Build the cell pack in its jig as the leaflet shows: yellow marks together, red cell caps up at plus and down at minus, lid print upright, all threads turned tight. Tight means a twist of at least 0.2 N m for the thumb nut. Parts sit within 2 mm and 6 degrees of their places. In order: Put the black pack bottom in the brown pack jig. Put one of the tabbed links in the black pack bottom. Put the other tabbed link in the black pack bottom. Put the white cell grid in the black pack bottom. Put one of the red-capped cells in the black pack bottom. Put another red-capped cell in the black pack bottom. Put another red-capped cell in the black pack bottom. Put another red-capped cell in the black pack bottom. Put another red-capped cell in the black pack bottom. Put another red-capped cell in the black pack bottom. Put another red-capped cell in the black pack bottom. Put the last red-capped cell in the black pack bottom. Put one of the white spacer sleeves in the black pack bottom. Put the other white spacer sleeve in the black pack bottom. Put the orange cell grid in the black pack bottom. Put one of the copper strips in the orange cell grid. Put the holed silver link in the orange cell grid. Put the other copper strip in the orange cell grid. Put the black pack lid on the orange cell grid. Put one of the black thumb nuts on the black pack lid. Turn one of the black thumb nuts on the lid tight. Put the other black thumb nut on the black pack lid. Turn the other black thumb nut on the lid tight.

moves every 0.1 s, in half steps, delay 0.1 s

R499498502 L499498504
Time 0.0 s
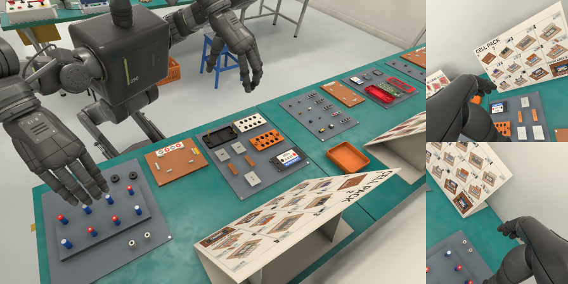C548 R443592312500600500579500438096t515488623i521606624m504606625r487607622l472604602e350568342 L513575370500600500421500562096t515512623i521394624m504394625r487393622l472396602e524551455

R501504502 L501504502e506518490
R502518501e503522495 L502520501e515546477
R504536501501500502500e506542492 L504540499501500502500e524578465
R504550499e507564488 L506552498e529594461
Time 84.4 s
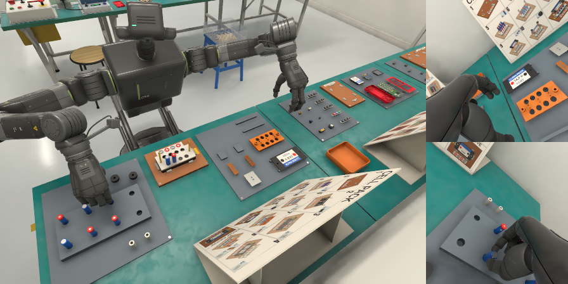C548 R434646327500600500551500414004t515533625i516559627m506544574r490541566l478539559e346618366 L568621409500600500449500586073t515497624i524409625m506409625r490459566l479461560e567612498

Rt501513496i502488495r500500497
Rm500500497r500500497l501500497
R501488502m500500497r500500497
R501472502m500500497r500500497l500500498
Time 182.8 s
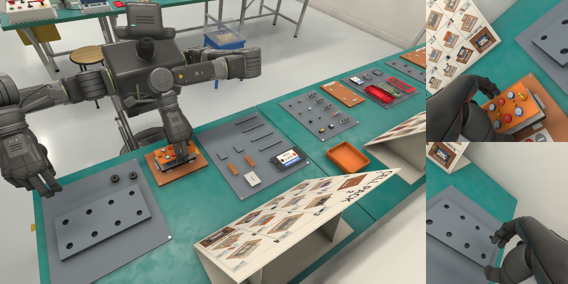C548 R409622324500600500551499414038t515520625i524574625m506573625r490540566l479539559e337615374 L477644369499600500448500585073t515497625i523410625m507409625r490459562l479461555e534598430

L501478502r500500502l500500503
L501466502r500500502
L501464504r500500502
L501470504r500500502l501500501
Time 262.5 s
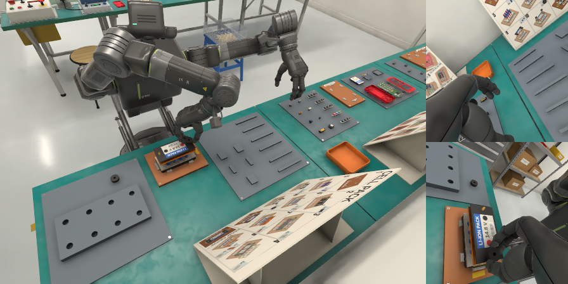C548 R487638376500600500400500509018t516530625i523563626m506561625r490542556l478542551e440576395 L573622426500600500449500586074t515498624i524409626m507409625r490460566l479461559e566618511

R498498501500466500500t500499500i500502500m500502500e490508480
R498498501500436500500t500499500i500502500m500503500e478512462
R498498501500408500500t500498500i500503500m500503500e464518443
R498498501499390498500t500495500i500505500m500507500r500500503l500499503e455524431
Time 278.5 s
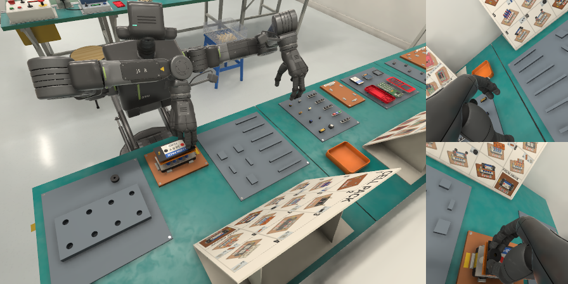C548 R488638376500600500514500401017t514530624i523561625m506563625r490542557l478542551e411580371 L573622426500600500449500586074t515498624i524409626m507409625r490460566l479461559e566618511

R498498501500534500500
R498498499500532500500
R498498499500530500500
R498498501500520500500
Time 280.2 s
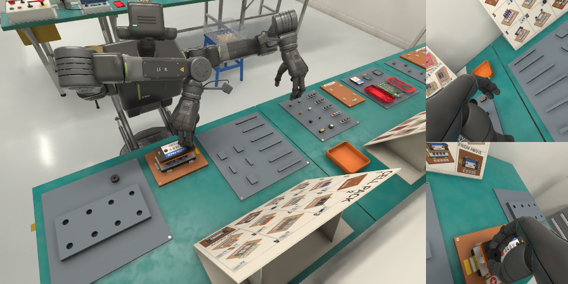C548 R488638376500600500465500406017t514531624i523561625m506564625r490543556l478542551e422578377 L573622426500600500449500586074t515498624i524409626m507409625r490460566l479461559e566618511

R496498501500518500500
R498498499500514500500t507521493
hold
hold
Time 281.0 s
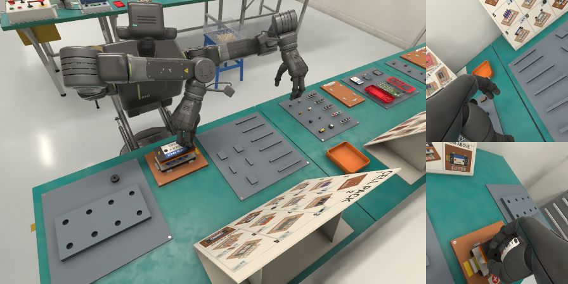C548 R488638376500600500455500411017t514531624i523561625m506564625r490543556l478542551e424578378 L573622426500600500449500586074t515498624i524409626m507409625r490460566l479461559e566618511

R496498501500520500500
R496498499500520500500
R498498501500520500500
R498498501500518500500t508522492m500488495
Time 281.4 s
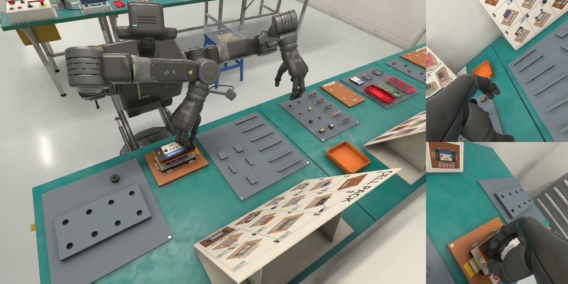C548 R488638376500600500442500418017t514531624i523561625m506564625r490543556l478542551e427579379 L573622426500600500449500586074t515498624i524409626m507409625r490460566l479461559e566618511

R496498501500518500500
R496498499499518498500e513496511
R498498501500518500500
R498498501500512500500e509494512
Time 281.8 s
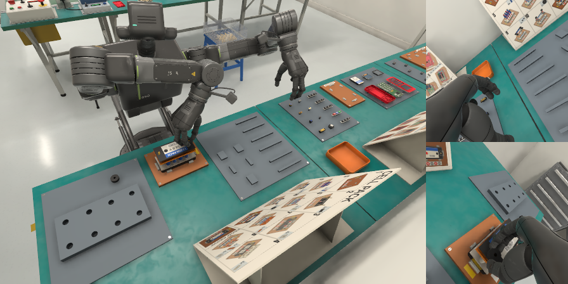C548 R488638376500600500434500425017t515531624i523561625m507564625r490543556l478542551e428579380 L573622426500600500449500586074t515498624i524409626m507409625r490460566l479461559e566618511

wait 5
R498500499
hold
hold
R498500499499508498500t509521492
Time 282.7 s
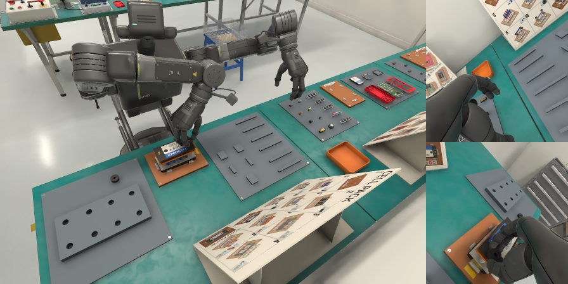C548 R488638376500600500432500427017t515531624i524561625m507564625r490543556l478542551e429578382 L573622427500600500449500586074t515498624i524409626m507409625r490460566l479461559e566618511

R498500499499514498500
R498500499500518500500
R498500501500518500500e515516496
R498500501500518500500
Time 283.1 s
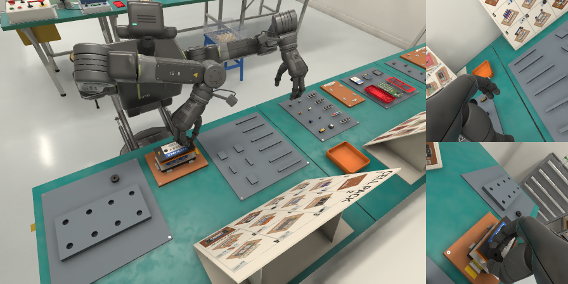C548 R488638375500600500426500433017t516531624i524561625m507564625r490543556l478542551e430579381 L573622427500600500449500586074t515498624i524409626m507409625r490460566l479461559e566618511

R498500499500518500500
R498500499500518500500
R498500501500518500500
R498500501500518500500
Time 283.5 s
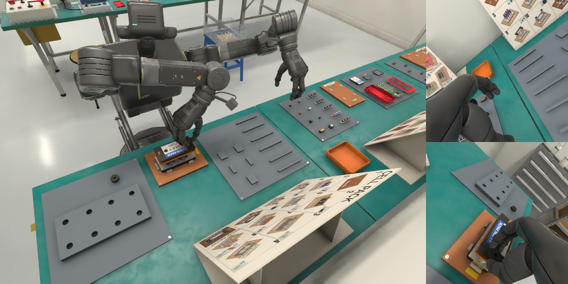C548 R488638375500600500420500440017t516531624i524561625m507564625r490543556l478542551e431581381 L573622426500600500449500586074t515498624i524409626m507409625r490460566l479461559e566618511

R496500501500518500500e510500508
hold
R498498501499506498500
hold
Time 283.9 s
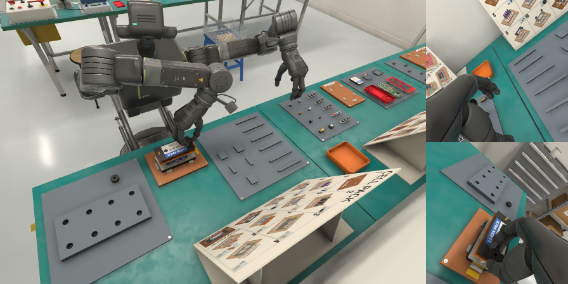C548 R488638375500600500414500449017t515531624i524561625m507564625r490543556l478542551e433580382 L573621426500600500449500586074t515498624i524409626m507409625r490460566l479461559e566618512

hold
R498500499500508500500
R498500499500514500500e511500510
R496500501500518500500
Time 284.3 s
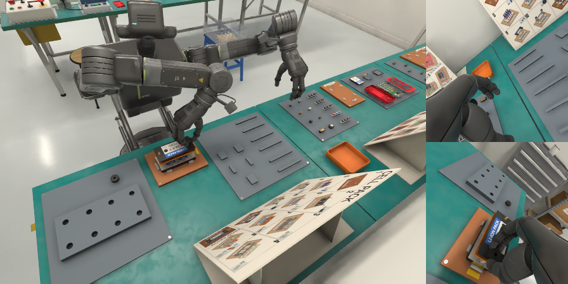C548 R488638375500600500413500451017t515531624i524561625m507564625r490543556l478542551e433580382 L573622426500600500449500586074t515498624i524409626m507409625r490460566l479461559e566618512

R496498501500518500500e507496513
R496498501502518499500
R498498501502518499500e511498511
R496500501500518500500
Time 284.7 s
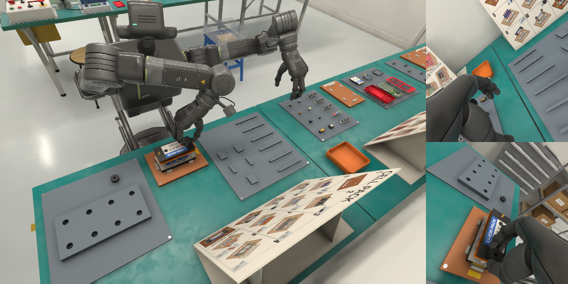C548 R488638375500600500407500463017t515531624i524561625m507564625r490543556l478542551e434580385 L573622426500600500449500586074t515498624i524409626m507409625r490460566l479461559e566618511

R496498501499518498500t510522493i498493497m499487494e511498511
hold
R498498501500506500500
hold
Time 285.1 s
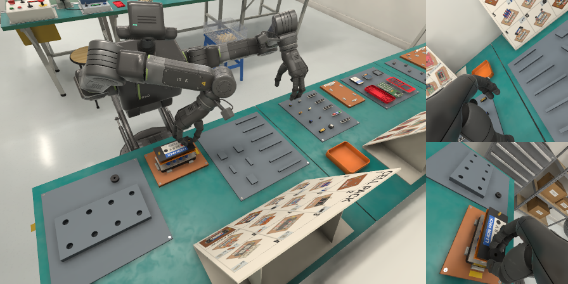C548 R488638375500600500405500470017t515531624i524561624m507564625r490543556l478542551e435579386 L573622426500600500449500586074t515498624i524409626m507409625r490460566l479461559e566618511

hold
R496500501
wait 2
R496498501500508500500
R496498501500514500500t511522492e508502506
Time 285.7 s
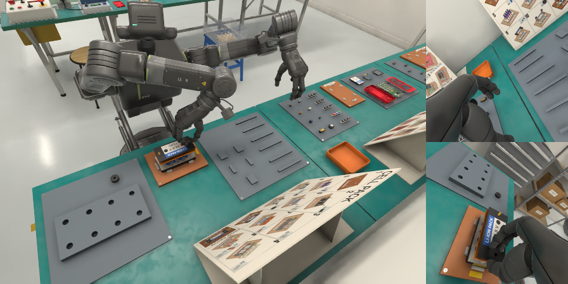C548 R488638375500600500404500471017t515531624i524561624m507564625r490543556l478542551e435579386 L573622426500600500449500586074t515498624i524409626m507409625r490460566l479461559e566618511

R496500501500516500500
R496500501500516500500e511500510
R496500501500518500500
R496498501500516500500e511500510
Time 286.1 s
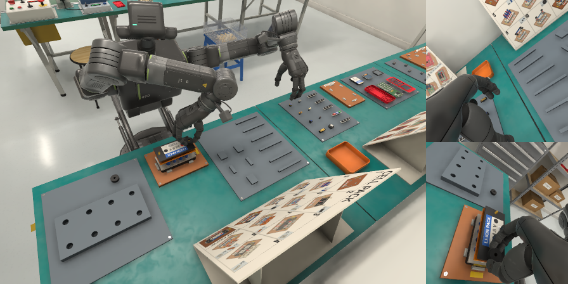C548 R487638375500600500402500480017t515530624i524561624m507564624r490543556l478542551e436579387 L573622426500600500449500586074t515498624i524409626m507409625r490460566l479461559e566618511

R496500501500512500500
hold
hold
R496498501500506500500
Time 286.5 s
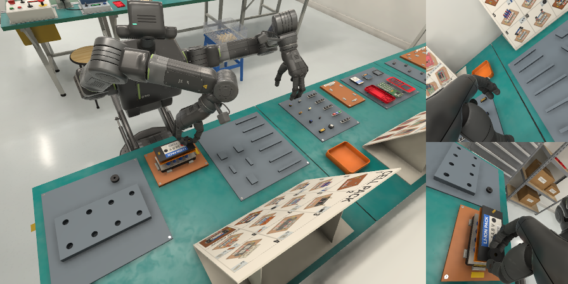C548 R487638375500600500401500486017t515530624i524561624m507564624r490543556l478542551e437578388 L573622426500600500449500586074t515498624i524409626m507409625r490460566l479461559e566618512

R496498501500512500500e507504504
R496500501500516500500
R496500501500518500500e508502508
R496500501500516500500e511500511
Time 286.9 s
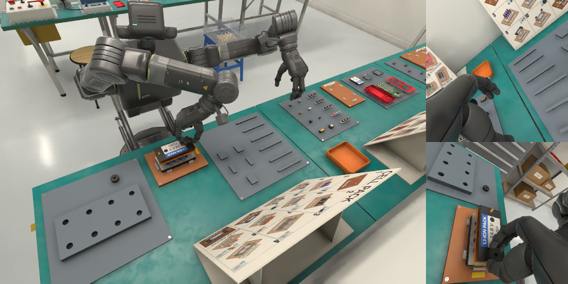C548 R487638375500600500400500494017t515530624i524561624m507564624r490543556l478542551e438578389 L573622426500600500449500586074t515498624i524409626m507409625r490460566l479461559e566618511

R496498501500516500500e511496518
hold
hold
hold
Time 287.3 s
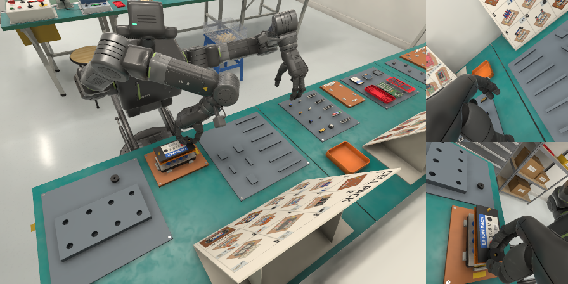C548 R487638375500600500400500500017t515530624i524561624m507564625r490543556l478542551e439577391 L573622426500600500449500586074t515498624i524409626m507409625r490460566l479461559e566618511

Rt506512497i499497499m499493497
Rt499500500i500501500m500499500
Rt494496500m500501500
Rt495496500i500503500m501502500
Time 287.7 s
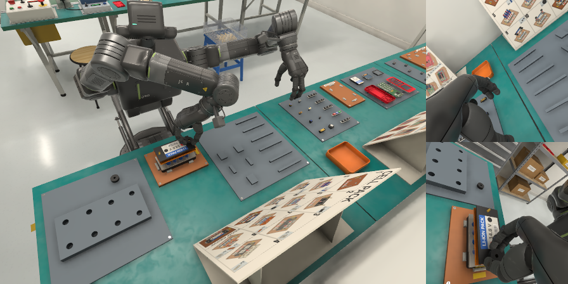C548 R487638375500600500400500501018t519530624i524561624m506565625r490543556l478542551e439577391 L573622426500600500449500586074t515498624i524409626m507409625r490460566l479461559e566618511

Rt497497500i500503500m500502500
Rt498498500i500503500m500503500
Rt498491500i500509501m500508500r500498503l500499503
Rt499493500m500506500r500497504
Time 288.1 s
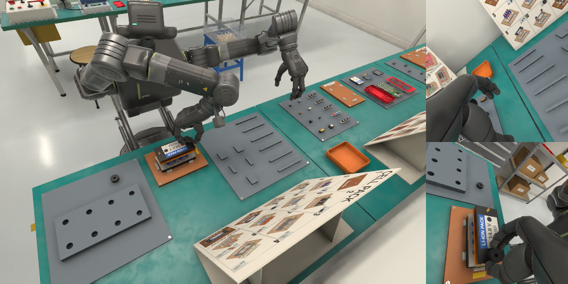C548 R487638375500600500400500501028t516525624i524567624m507569625r490542557l478541551e439577391 L573622426500600500449500586074t515498624i524409626m507409625r490460566l479461559e566618512

Ri500506501r500498506l501498506
Rt500499500r500500504l501499503
R498490501r500500502l500500503
R498476501i500502500r500500502l500500502e506490521
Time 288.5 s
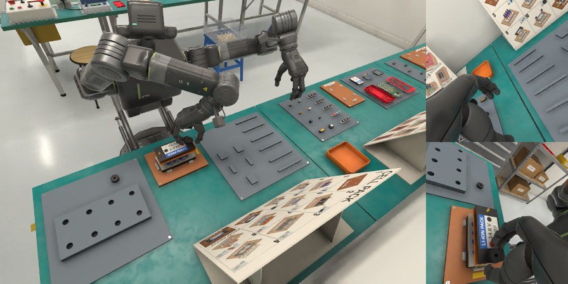C548 R487638375500600500400500501037t515520624i524572625m507573625r490541563l478540556e439577391 L573622426500600500449500586074t515498624i524409626m507409625r490460566l479461559e566618512

R498472501499482498500i500501500r500500502e501486518
R496482501500450500500r500500502e483494492
R496494501500424500500r500500502l501500501e471508460
R496498499500412500500e462516444
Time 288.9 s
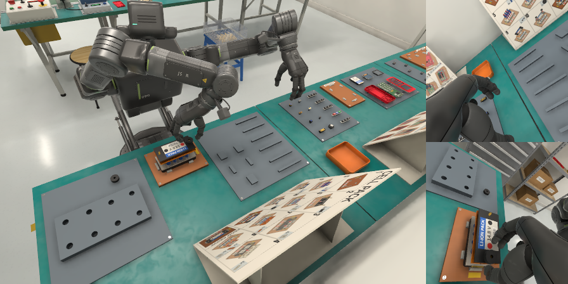C548 R487635375500600500404500472038t515520624i524573625m507573625r490540565l478540558e436576390 L573622427500600500449500586074t515498624i524409626m507409625r490460566l479461559e566618511

R498498501499412498500e460518444
R498496501499412498500l500499501
R489490497500426500500e454486481
R473478491498448501500
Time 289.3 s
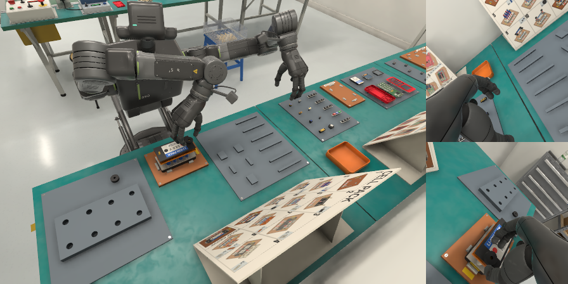C548 R487634375500600500436500424038t515520624i524573625m507573625r490540566l479539560e426576382 L573622426500600500449500586074t515498624i524409626m507409625r490460566l479461559e566618511

R456474481500464500500
R441482474500466500500
R434492470500464500500
R432498468500462500500
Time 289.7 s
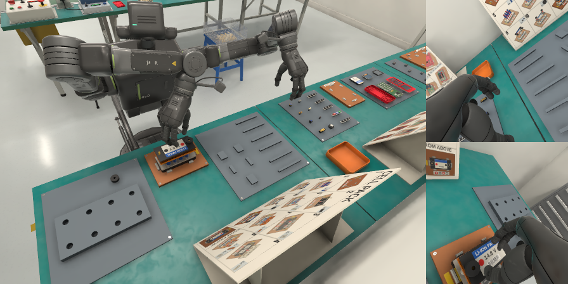C548 R478631371500600500455500411038t515520624i524573625m507573625r490540566l478539560e415574379 L573622426499600500449500586074t515498624i524409626m507409625r490460566l479461559e566618511

R432500470500460500500e403508470
R432504470500460500500e400514473
R432506468500460500500e398522475
R432510468500462500500
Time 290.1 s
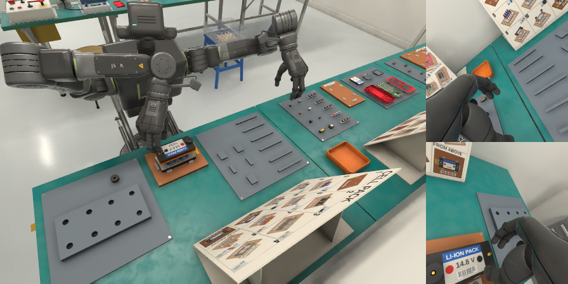C548 R465632365500600500481500402038t515520624i524573625m507573625r490540566l478539560e396575372 L573622426499600500449500586074t515498624i524409626m507409625r490460566l479461559e566618511

R432510468500462500500
R432512470500460500500e396560476
R432514468500460500500e397574478
R432518468500460500500
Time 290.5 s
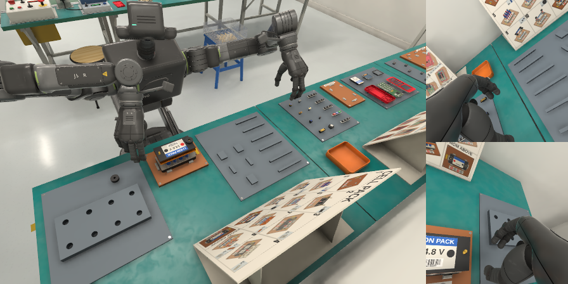C548 R452634358500600500508500400038t515520624i524573625m507573625r490540566l478539560e374583368 L573622426499600500449500586074t515498624i524409626m507409625r490460566l479461559e566618511

R432520468500462500500
R432524470500460500500e401584508
R437528471500462500500e410586513
R443532474500466500500
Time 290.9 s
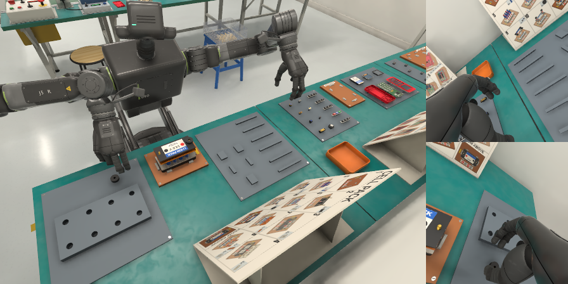C548 R437640351500600500538500407038t515520624i524573625m507573625r490540566l478539560e349604368 L573621426500600500449500586074t515498624i524409626m507409625r490460566l479461559e566618512

R456534481500474500500
R470534487500482500500
R482526494500490500500
R491514498
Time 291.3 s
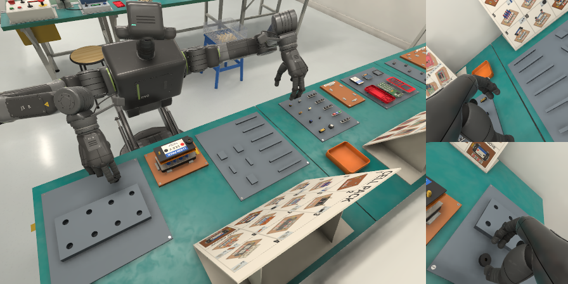C548 R431646348500600500551500414038t515520624i524573625m507573625r490540566l478539560e340613372 L573621426500600500449500586074t515498624i524409626m507409625r490460566l479461559e566618511

hold
hold
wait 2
R498510501
R498522501
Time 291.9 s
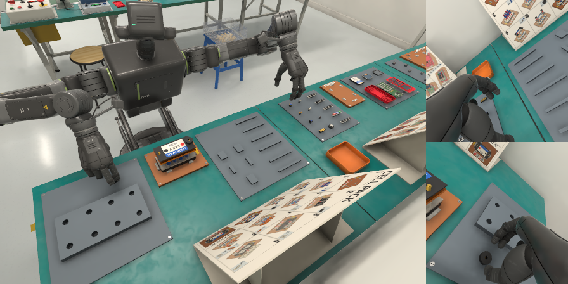C548 R430647348500600500551500414038t515520624i524573625m507573625r490540566l478539560e339613372 L573622426500600500449500586074t515498624i524409626m507409625r490460566l479461559e566618511

R498528501
R498522501
R499520502
R499516502
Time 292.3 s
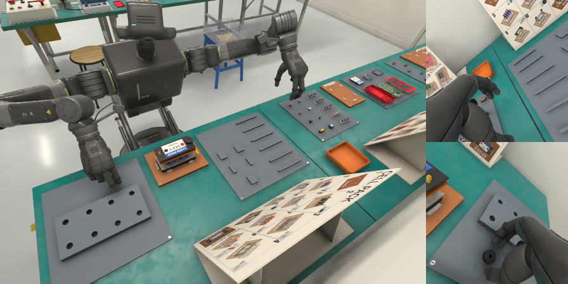C548 R430652348500600500551500414038t515520624i524573625m507573625r490540566l478539560e339615372 L573622426500600500449500586074t515498624i524409626m507409625r490460566l479461559e566618511

R499510502
hold
hold
hold
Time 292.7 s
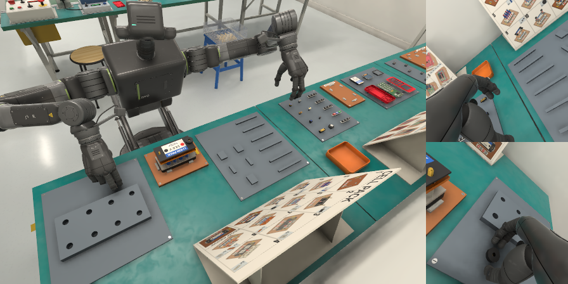C548 R430654348500600500551500414038t515520624i524573625m507573625r490540566l478539560e339616372 L573622426500600500449500586074t515498624i524409626m507409625r490460566l479461559e566618511

Rt500505500i500496500m500496500
hold
Ri500496500m500496500
Rt500504500i500496500m500496500
Ri500496500m500496500
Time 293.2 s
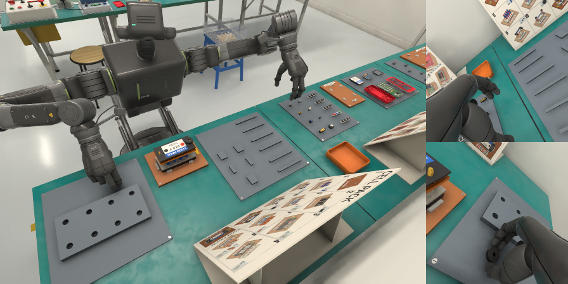C548 R430654348500600500551500414028t515525624i524568625m506568625r490540566l478539560e339616372 L573622426500600500449500586074t515498624i524409626m507409625r490460566l479461559e566618511

Rt500504500i500496500m500496500
Rt500504500i500496500m500496500
Rt500504500i500496500m500496500
Rt500499500i500495500m500501500
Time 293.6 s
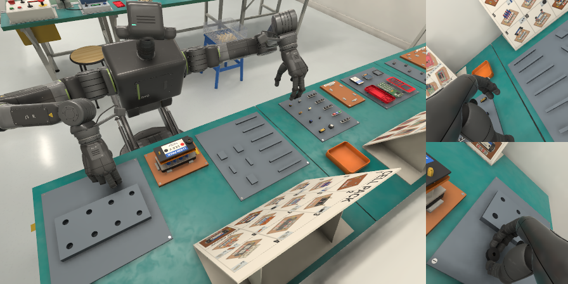C548 R430654348500600500551500414021t515528625i524564625m507564625r490540566l478539560e339616372 L573622426500600500449500586074t515498624i524409626m507409625r490460566l479461559e566618511

Rt500506498i500498499m500498499
Rt501513496i499496498m499495498r500500497l501501498
hold
R500488500r500500497l501500497
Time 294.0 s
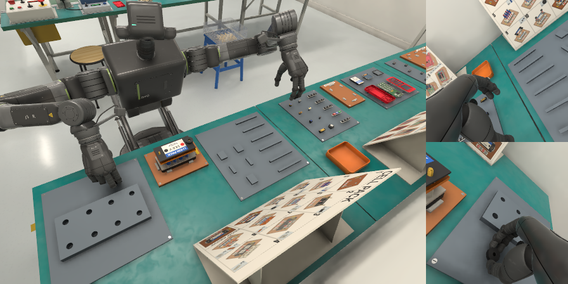C548 R430654348500600500551500414019t515530624i524563625m506564625r490540564l479539558e339616372 L573622426500600500449500586074t515498624i524409626m507409625r490460566l479461559e566618511

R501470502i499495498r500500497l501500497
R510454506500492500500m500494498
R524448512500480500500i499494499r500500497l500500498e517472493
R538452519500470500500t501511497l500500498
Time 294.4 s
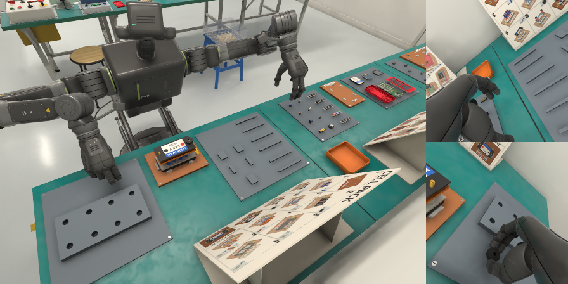C548 R432648349500600500554500416018t515530624i524563625m506563625r490540561l479539555e340614372 L573621426500600500449500586074t515498624i524409626m507409625r490460566l479461559e566618511

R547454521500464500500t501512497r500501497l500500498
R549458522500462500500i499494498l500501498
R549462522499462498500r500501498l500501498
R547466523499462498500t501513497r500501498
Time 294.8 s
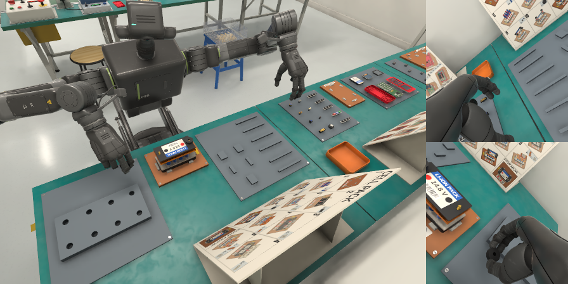C548 R441640352499600500573501431018t515530624i523563625m506563625r490541558l479540553e345609369 L573622426500600500449500586074t515498624i524409626m507409625r490460566l479461559e566618512

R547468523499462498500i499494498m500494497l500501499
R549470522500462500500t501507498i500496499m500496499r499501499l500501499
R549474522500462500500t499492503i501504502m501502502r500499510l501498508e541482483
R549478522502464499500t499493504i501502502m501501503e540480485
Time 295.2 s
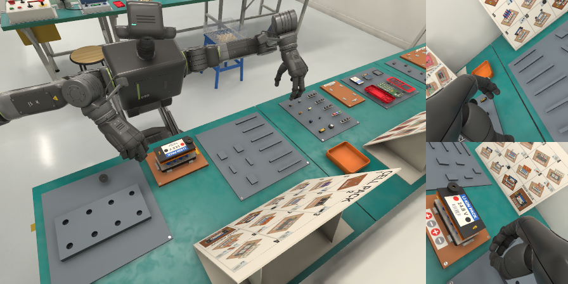C548 R451634357499600500588500453000t517544621i523556623m506556622r490542557l478541551e352605365 L573622426500600500449500586074t515498624i524409626m507409625r490460566l479461559e566618512

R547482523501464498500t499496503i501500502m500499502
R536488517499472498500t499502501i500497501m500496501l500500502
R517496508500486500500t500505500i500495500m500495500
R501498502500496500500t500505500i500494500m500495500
